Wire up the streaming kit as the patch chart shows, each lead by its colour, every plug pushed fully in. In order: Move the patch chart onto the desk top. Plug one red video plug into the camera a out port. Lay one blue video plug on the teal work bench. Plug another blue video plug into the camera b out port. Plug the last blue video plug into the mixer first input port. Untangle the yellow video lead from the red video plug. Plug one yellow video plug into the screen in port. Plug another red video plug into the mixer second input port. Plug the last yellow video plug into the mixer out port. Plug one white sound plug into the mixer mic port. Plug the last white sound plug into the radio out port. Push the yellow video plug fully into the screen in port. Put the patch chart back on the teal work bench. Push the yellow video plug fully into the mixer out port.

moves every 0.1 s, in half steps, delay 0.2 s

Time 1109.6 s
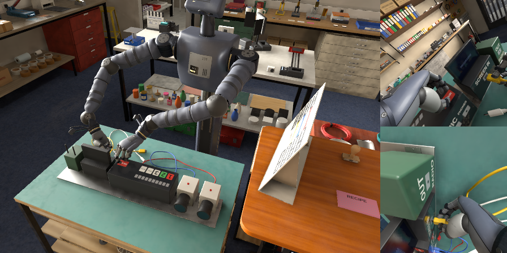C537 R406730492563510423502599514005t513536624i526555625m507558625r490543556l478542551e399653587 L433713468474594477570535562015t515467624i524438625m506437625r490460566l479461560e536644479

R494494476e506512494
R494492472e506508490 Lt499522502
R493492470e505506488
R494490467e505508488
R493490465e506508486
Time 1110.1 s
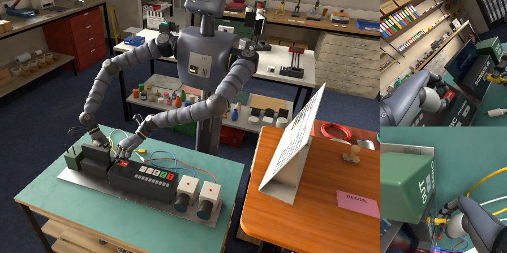C537 R405730492563510423504599516005t510537623i526555625m506559625r490543556l478542551e400655586 L433713468474594477570535562015t515467624i524438625m506437625r490460566l479461560e535644479

R494488463e507506483
R495488462e507506483
R497488461t513528487m498480491e507508483
R500502496500500500500 L501504493500500500500
Lt500522502
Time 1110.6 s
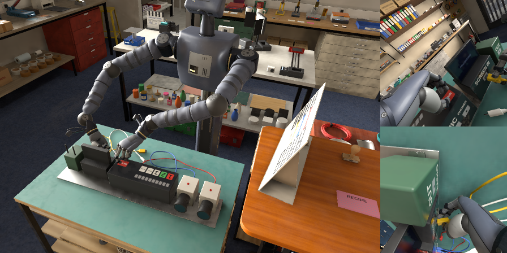C537 R403731490563511423504599517002t504542621i526555625m507562626r490543556l478542551e401658585 L433713468474594476570535562015t514468624i524438625m506437625r490460566l479461560e535644479

R505504493i496490495m503479489
Ri497494497 Lt499511501
R505500493 L501512502t498509501
R505500493 Lt498507501
R506500494502500499500 Lt498506501
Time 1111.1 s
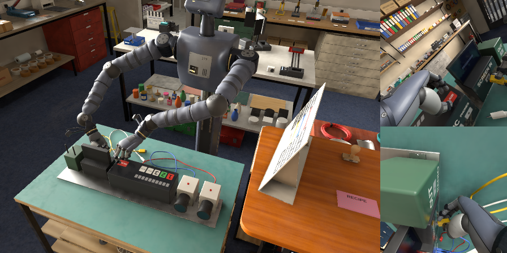C537 R403731490563511423503599517000t502541621i524549623m502562627r490543556l478542551e401658585 L433711467474594476570535562025t516477625i524438625m506437625r490460566l479461560e536643479

R506498494507506496500 Lt499504501
R509496495515512494500 Lt499503501
R510494497521514493500e490474494 L504512498t500502501
R511494494521514493500e491474491 Lt500501501
R511496494521514493500e494478492 Lt500500501
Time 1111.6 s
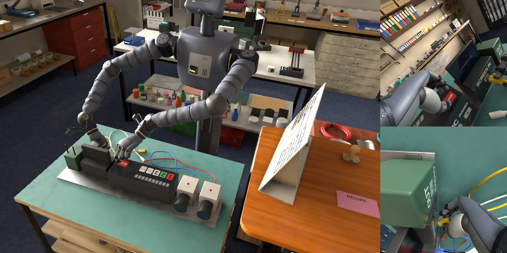C537 R403730490560514421506597522000t503542621i524550623m504562627r490543556l478542551e400656586 L432712467474594476570535562023t514475625i524438625m506437625r490460566l479461560e535643479

R511494494519512492500 Lt501500500
R507496492513508495500t514527487m501477488 Lt501500500
R502498487 Lt501499499
R502498483 L502510495t501499499
R503496480t513523489m494475487
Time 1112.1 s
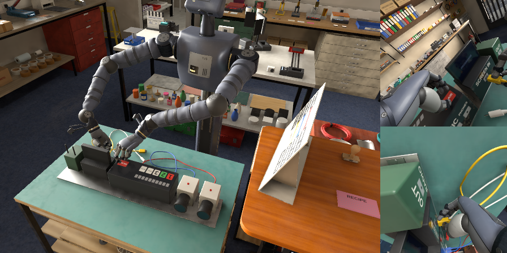C537 R404729491551525418514592537000t504543621i524551624m504563627r490543556l478542551e398651585 L433712468474594477570535562020t514473626i524438625m506437625r490460566l479461560e535643479

R502494478 Lt501500500
R503492476t515521490m494473485
R502490474
R503490471t518521491i498494498 Lt500500501
R501490468
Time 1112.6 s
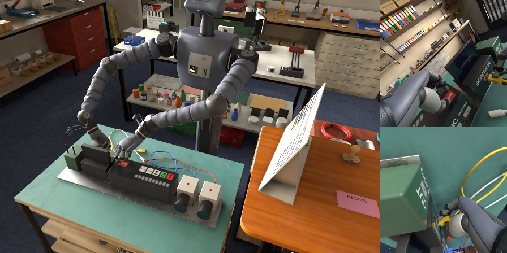C537 R403730490551527418515591539000t501547619i523550623m507565628r490543556l478542551e399651583 L433712467474594476570535562017t515469624i524438625m506437625r490460566l479461560e535643479

R502490465t518521491i497490495m500476489
R500502496500500500500 L500502496t500501500
hold
Rt517517492i497490495m493476488
L502502499
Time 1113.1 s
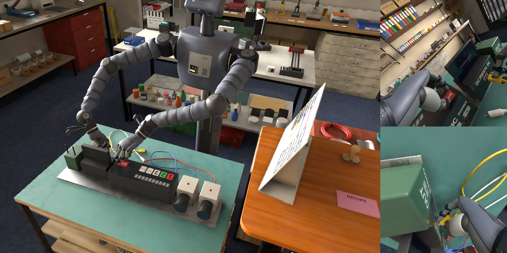C537 R403730489551528419514591540000t500549618i523550624m511564628r490543556l478542551e399651582 L433712468474594476570535562016t515468625i524438625m506437625r490460566l479461560e535643479

R500496496 L500502500
Lt500502500
L500502500
Rt516517493m505473485 Lt500502500
hold
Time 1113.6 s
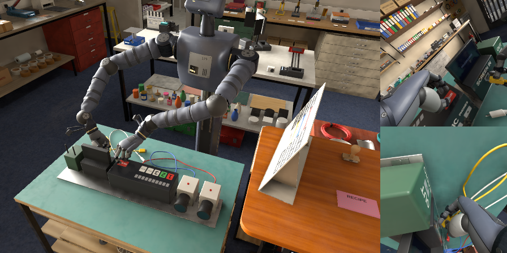C537 R403730489552527419514591540000t501549618i520541619m500566629r490543556l478542551e399651582 L433712467474594476570535562016t515468624i524438625m506437625r490460566l479461560e535643479

Rt512517493i501501500
hold
R502504499496500502500t515519492i500500501m504474487
R506504506488494507500
R508506514478490510500
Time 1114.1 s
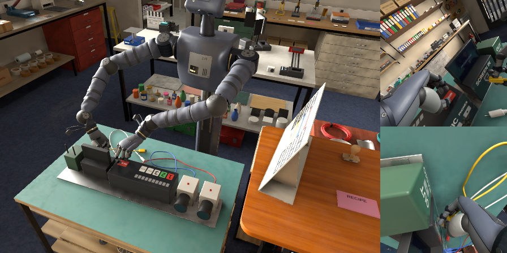C537 R403730489552527419514591539000t503549618i520540618m501566629r490543556l478542551e399651582 L433712467474594476570535562016t515469624i524438625m506437625r490460566l479461560e535643479

R509504518473488510500m507475488
R510502519472486511500t506510496i501502501m508479491r500501499l500500499
R509500518473488510500t505503499i502505502m506483492
R506502515480490506500m501481492
R502500508490494503500
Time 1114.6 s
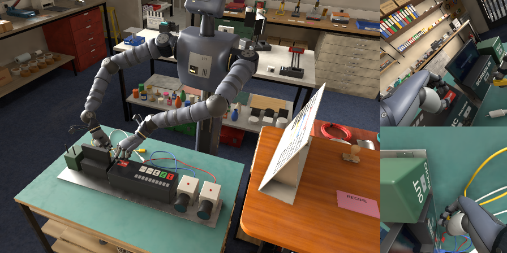C537 R405730492557517420505597524000t511550620i520541620m502566629r490542556l478542551e399654590 L433712467474594477570535562017t515469624i524438625m506437625r490460566l479461560e535643479

hold
Rr500500501l501500501
hold
Lt501501501
hold
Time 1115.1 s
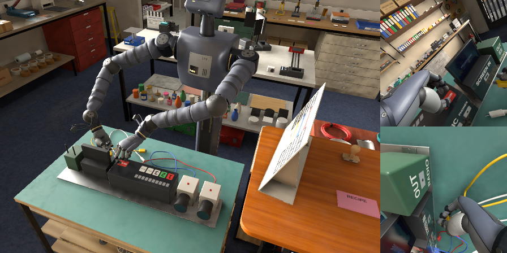C537 R406730495561510422500599512000t512548620i521543621m506567630r490543555l478542550e399656593 L433712467474594476570535562017t515469624i524438625m506437625r490460566l479461560e535643479

R502500499
hold
hold
R500502500
hold
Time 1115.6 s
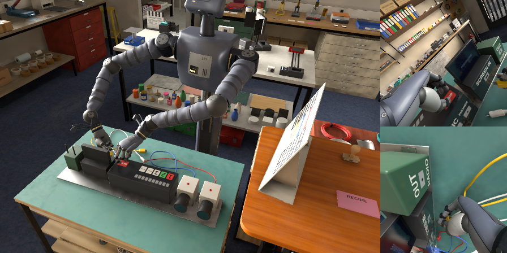C537 R407730495561510422500599512000t512548620i521543621m506567630r490543556l478542551e399656593 L433712467474594476570535562016t515469625i524438625m506437625r490460566l479461560e535643479

hold
R500500500 Lt500501500
hold
R500500500
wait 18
Lt500502499
hold
Lt500502500
hold
